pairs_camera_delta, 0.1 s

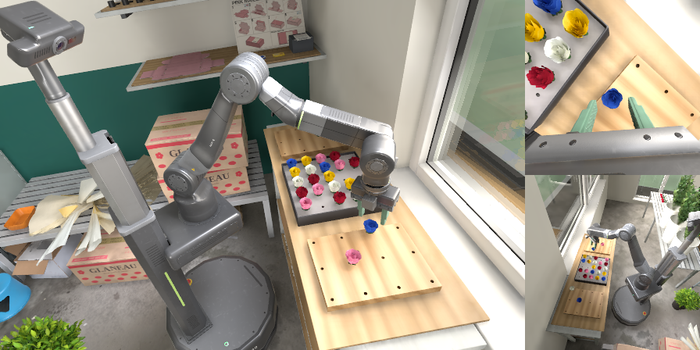R 310 115 836, 20 71 68, 78 30 -54, 52. Base. Camera 751, -12 -78 -62

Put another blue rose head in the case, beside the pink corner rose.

position x=+2 y=+18 z=+14 rotation rx=+0.0 ry=+0.0 rz=+0.0 grip=-4 | base forward=+0 left=+0 turn_left=+0.0
